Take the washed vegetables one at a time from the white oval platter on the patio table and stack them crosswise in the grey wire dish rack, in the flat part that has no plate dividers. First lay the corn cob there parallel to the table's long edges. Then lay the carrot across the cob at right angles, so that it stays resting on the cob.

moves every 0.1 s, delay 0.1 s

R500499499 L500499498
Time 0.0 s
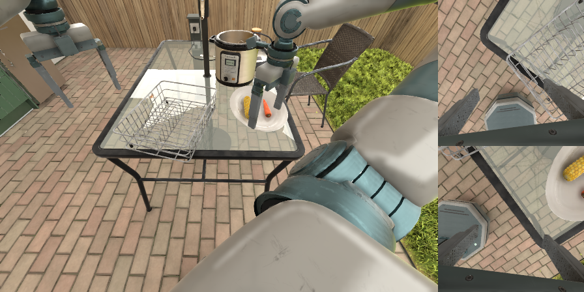C548 R540594364500600500572500569128e616503334 L407578368500600500572500569128e404529285

hold
R500499500500499500500
R500499503501497501500
R500498508502495501500
R499498512502493501500
R499498516503491501500
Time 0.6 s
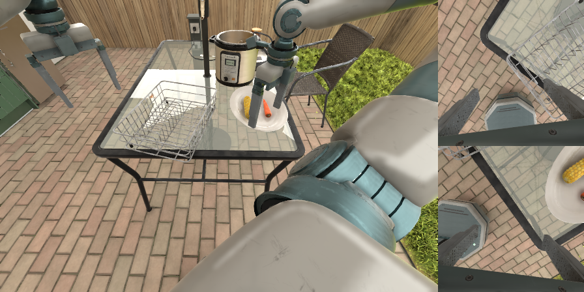C548 R540594366499600501570500572128e617504335 L407578368500600500572500569128e404529285

R499498520503489502500e504516508
R500498524504487502500e505520509
R500498528504486502500e505523511
R501498531505484502500e503523512
R501498534506482502500e504525512
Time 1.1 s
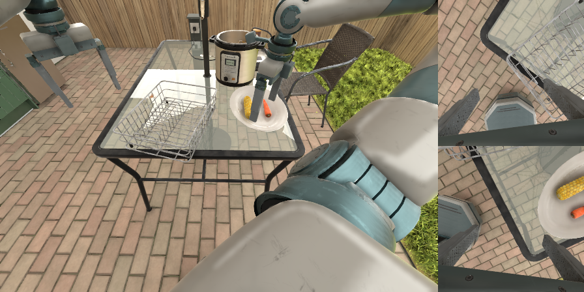C548 R540594376496600505556498583128e619512338 L407578368500600500572500569128e404529285

R502498536506480501500e504527513
R503499538507479501500e503530514
R504500540507478500500e502532515
R505501542507478500500e500534516
R506503543507477499500e498535517
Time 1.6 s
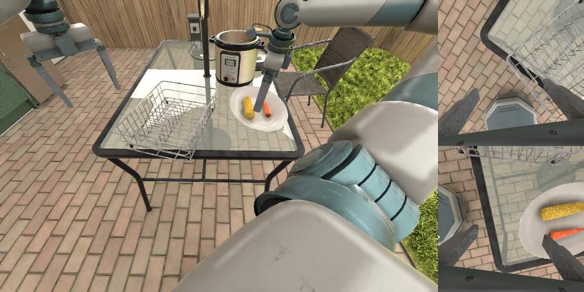C548 R541594392491599511528492596128e620524343 L407578368500600500572500569128e404529285

R506504543507476498500e497538518
R507506543507475497500e495537518
R508508542507474496500e494539518
R509510541506474496500e490537519
R508512540506474495500e489539519
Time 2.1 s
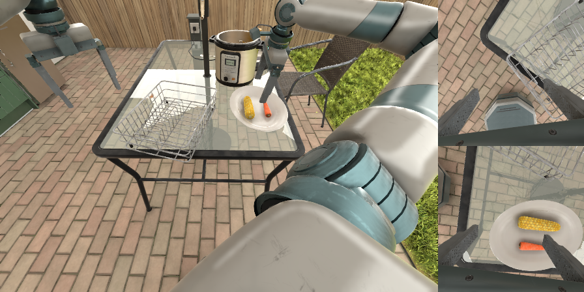C548 R544597411489598516491483598128e619539350 L407578368500600500572500569128e404529285

R508515538505474494500e487539519
R507516536504473494500e484540518
R507518533503473494500
R506520531503473494500
R504521528502473493500e479537518
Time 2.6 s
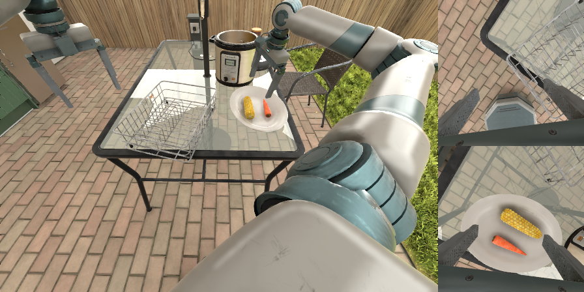C548 R547604427490598517452480586128e613554357 L407578368500600500572500569128e404529285

R503522525502474493500
R501522522501474493500
R500523520500474493500
R499523517499475494500
R497522514498476494500
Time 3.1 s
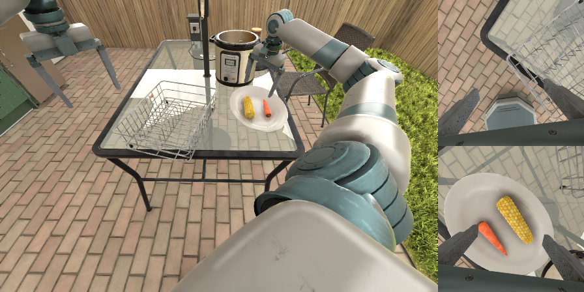C548 R548614438493599514422486560128e603567364 L407578368500600500572500569128e404529285

R496521512498477495500
R495520509497477495500
R495519508497479495500e474520511
R494517505497480496500e474520511
R494516504497482496500e476517509
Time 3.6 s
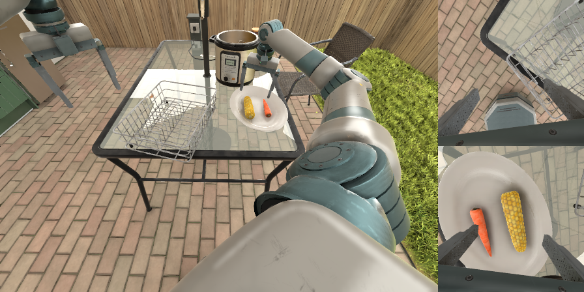C548 R546623443496600507405494531128e593575369 L407578368500600500572500569128e404529285

R495514503497484497500e478514508
R494512502497486498500e480511507
R495510500498487498500e483510506
R495508499498489498500e484509505
R496506500499491498500
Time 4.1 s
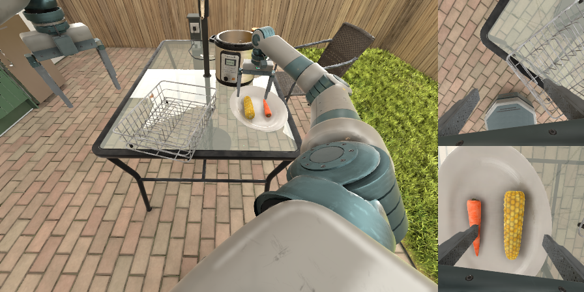C548 R544630445499600502400499509128e586579371 L408578368500600500572500569128e404529285

R497504499499494499500
R499502499499496499500
hold
hold
hold
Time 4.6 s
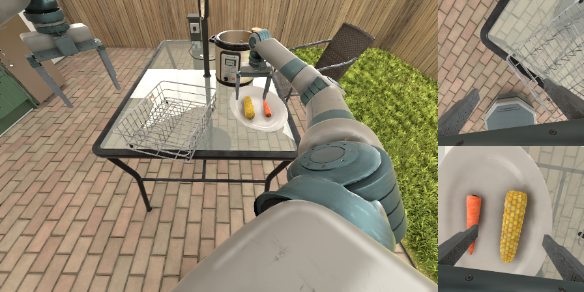C548 R543632445500600500400500501128e584580372 L407578368500600500572500569128e404529285

hold
hold
R499498498
R500497497
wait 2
R500498498
hold
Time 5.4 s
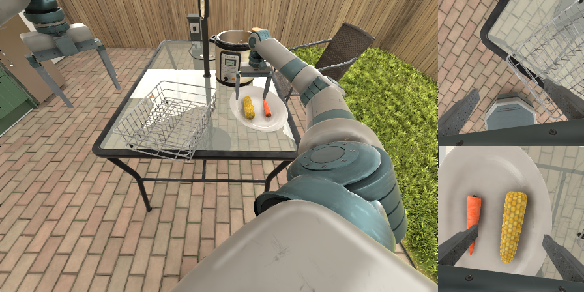C548 R543631445500600500400500501128e585580372 L408578368500600500572500569128e404529285

hold
R499509499501500501460
R499519500501501501460
R499529500500501501460
R499532500500501500485
R499531500
R500526499
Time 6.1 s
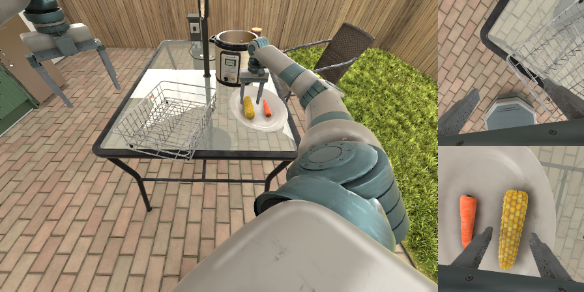C548 R542641445500600500400500502074e584584371 L408578368500600500572500569128e404529285

R500516499
R501508498
hold
R500499498500500500461
hold
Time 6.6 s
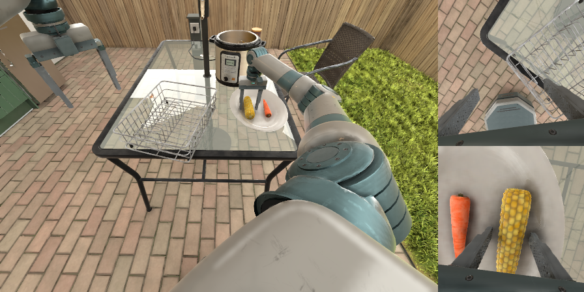C548 R542647445500600500400500502068e584586370 L408578368500600500572500569128e404529285

hold
hold
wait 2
R499487499
R498475499501501500500
R495461498501507500500
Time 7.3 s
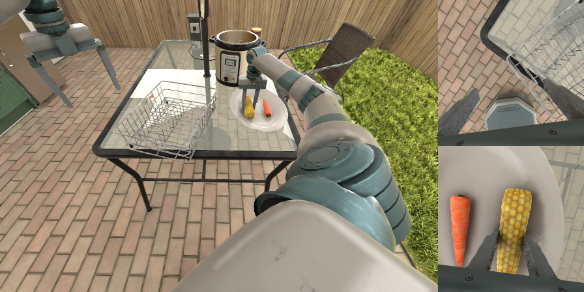C548 R542645445500600500400500502045e584585371 L407579368500600500572500569128e404529284

R490455496500513500500
R485458496500519501500
R482465496500522500500
R482472496500523500500
R481475496500524500500e486491508
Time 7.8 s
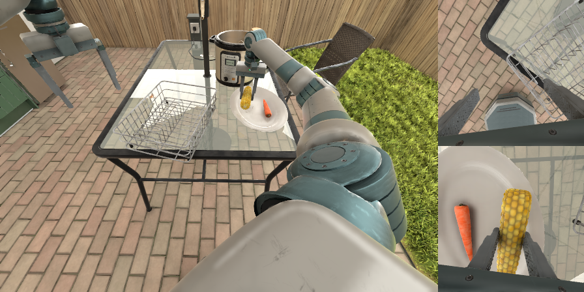C548 R536629444500600501404500528045e581582373 L408578368500600500572500569128e404529285

R481477495500524500500e489486508
R482477495500524500500e490484508
R482478495500523501500e491484507
R482480495500523501500e489487507
R481482495500523501500e487487508
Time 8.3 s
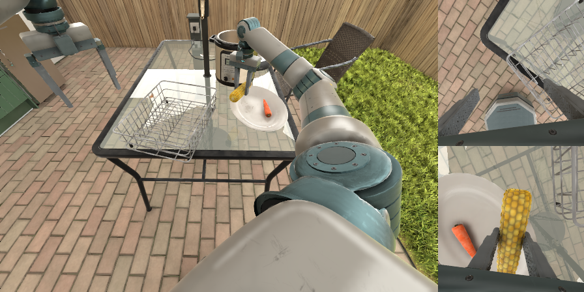C548 R528620443500600501420499560045e578575376 L408578368500600500572500569128e404529284

R481484495500523500500e486490507
R481486496500524500500e486491506
R481487496500524500500e487491505
R482488496500524501500e487493505
R482489495500523501500e486496505
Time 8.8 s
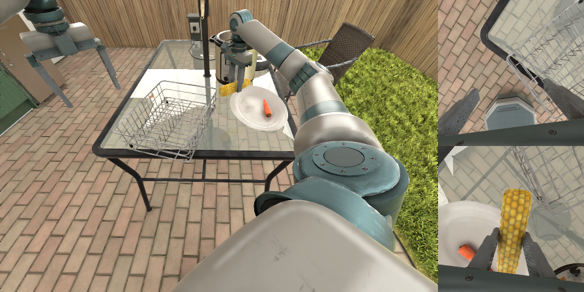C548 R520615442500600501446499584045e573571378 L408578368500600500572500569128e404529284

R482491495500523501500e486493506
R481492495499523500500e485493505
R481492496500524500500e484495505
R482493496500524500500e484499504
R482495495500523500500e486496504
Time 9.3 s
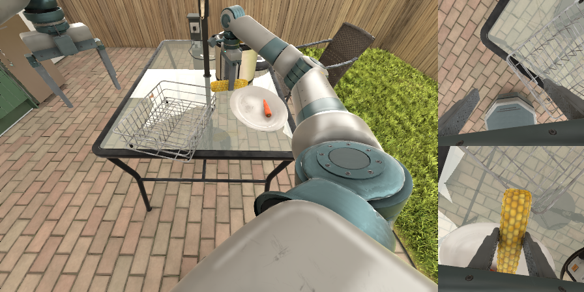C548 R513612440500600500478500598045e569569380 L408578368500600500572500569128e404529284

R482496495500523500500e487493504
R482496496500523500500
R482496496500524501500
R482497496500524501500
R482498495500524500500
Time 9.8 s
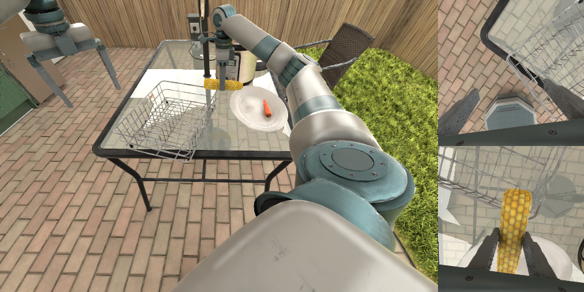C548 R506612439499600500509500600045e565567381 L408578368500600500572500569128e404529284

R482498495500523500500e485498503
R482498495500523500500e486495503
R481497495500523500500e484496503
R482498495500524500500e483499503
R482498496500524500500
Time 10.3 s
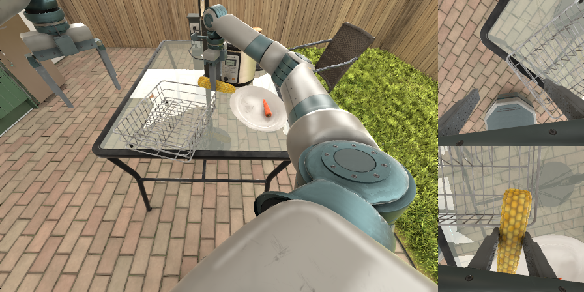C548 R497612438500600500546500589045e558566382 L408578368500600500572500569128e404529284

R482499496500523500500
R481498496500523500500
R482498495500523500500
R481498495500524501500
R482499495500524501500e484498502
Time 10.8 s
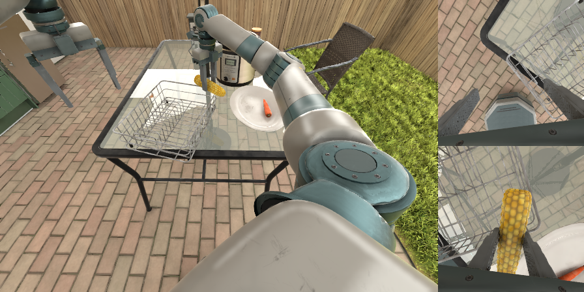C548 R489612437500600500574500567045e552567383 L408578368500600500572500569128e404529284

R481499496500524500500e485493501
R481499496501523500500
R480499495501523500500
R480500495500523500500
R480501495500523501500
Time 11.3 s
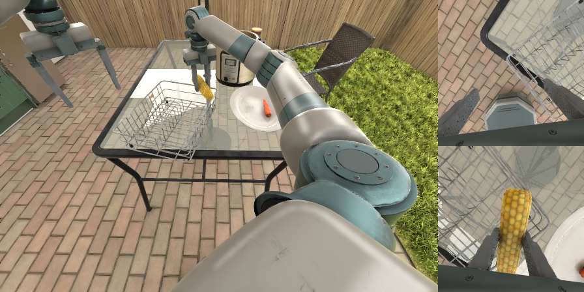C548 R481612435500600500593500537045e546566384 L408578368500600500572500569128e404529284

R480501495500523501500
R480501495500523500500
R481501495500522500500
R484501496500518500500
R488500496501513500500
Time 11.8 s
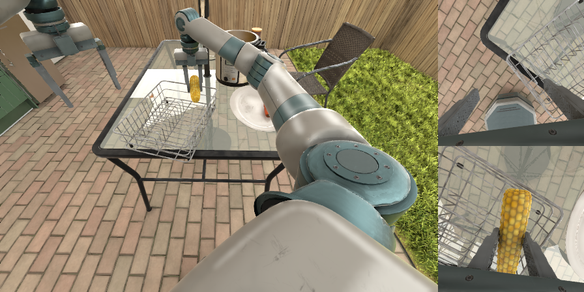C548 R473614434500600500600500505045e539567383 L408578368500600500572500569128e404529284

R493499497501508500500
hold
hold
R500498499
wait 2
R500507499500500500500
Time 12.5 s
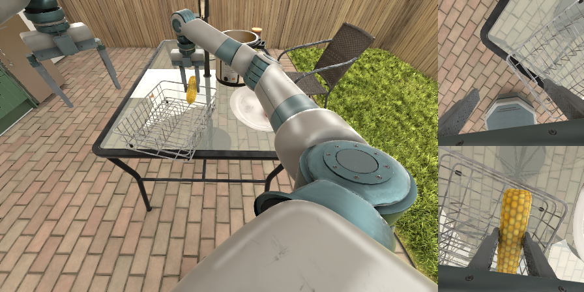C548 R471614434500600501600500498045e537568383 L408578368500600500572500569128e404529284

R499517499
R499530499
R499538499500501500500
R499544499
R500545499e497519497
